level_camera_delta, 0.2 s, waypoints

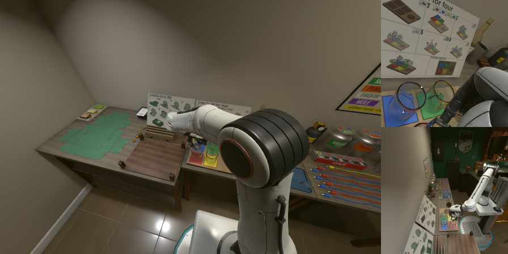R 42 637 514, 1 100 -1, 86 -1 51, 20, tips 22 37 176, 22 93 178, 9 64 89, -14 60 80, -31 59 73. Base. Camera 816, 0 69 72, 100 0 0

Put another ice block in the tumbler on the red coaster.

R500504500500500501485t501512497i501489497m500500500r500500500l501499500 B500500500
